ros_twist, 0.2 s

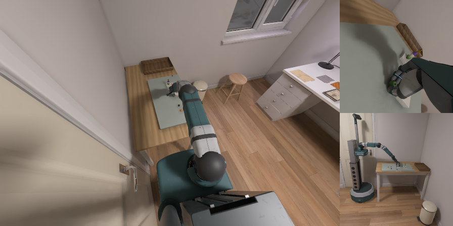R 798 -34 38, 2 -15 -99, 99 14 0, 15, tips 16 30 124, 24 60 125, 6 61 126. Base. Camera 10 159 892, 55 -11 -83, -20 -98 0

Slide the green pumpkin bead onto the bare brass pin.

twist: {linear: {x: 0.005, y: 0.001, z: 0.035}, angular: {x: 0.00, y: 0.00, z: 0.00}}
gripper: {position: 0.001}
thumb: {thumb_x: 0.000, thumb_y: 0.000, thumb_z: 0.000}
index: {index_x: 0.000, index_y: 0.000, index_z: 0.000}
middle: {middle_x: 0.000, middle_y: 0.000, middle_z: 0.000}
cmd_vel: {linear: {x: 0.000, y: 0.000}, angular: {z: 0.00}}
